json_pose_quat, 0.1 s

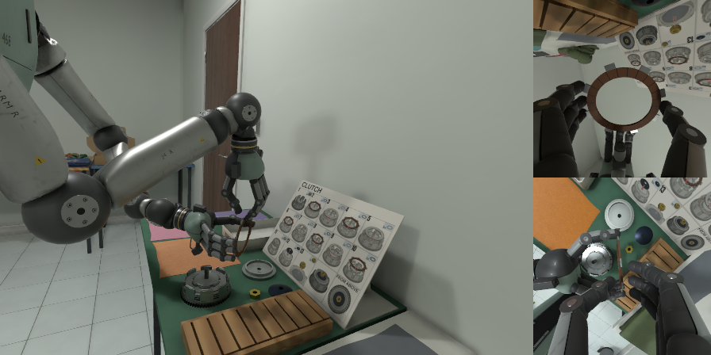R 553 -80 253, 12 12 -98, 72 -69 0, 17, tips 0 -18 145, 23 17 147, 0 17 146, -23 17 147. L 550 -61 176, 72 -68 -11, 69 70 17, 105, tips 0 65 145, 23 -60 147, 0 -58 147, -23 -61 147. Base. Camera 296 -658 458, 46 86 -19, 89 -46 7
{"right": {"position": [0.553, -0.080, 0.253], "rotation": [0.032, -0.917, -0.389, -0.082], "gripper": 0.017, "thumb": [0.000, -0.018, 0.145], "index": [0.023, 0.017, 0.147], "middle": [0.000, 0.017, 0.146], "ring": [-0.023, 0.017, 0.147]}, "left": {"position": [0.550, -0.061, 0.176], "rotation": [0.638, 0.334, 0.667, -0.192], "gripper": 0.105, "thumb": [0.000, 0.065, 0.145], "index": [0.023, -0.060, 0.147], "middle": [0.000, -0.058, 0.147], "ring": [-0.023, -0.061, 0.147]}, "base": [0.000, 0.000, 0.000]}

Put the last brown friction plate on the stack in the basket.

{"right": {"position": [0.556, -0.087, 0.252], "rotation": [0.037, -0.908, -0.410, -0.084], "gripper": 0.018, "thumb": [0.000, -0.019, 0.145]}, "left": {"position": [0.546, -0.058, 0.176], "rotation": [0.604, 0.337, 0.696, -0.193], "gripper": 0.091, "thumb": [0.000, 0.059, 0.147], "index": [0.023, -0.057, 0.147], "middle": [0.000, -0.057, 0.147], "ring": [-0.023, -0.056, 0.147]}}
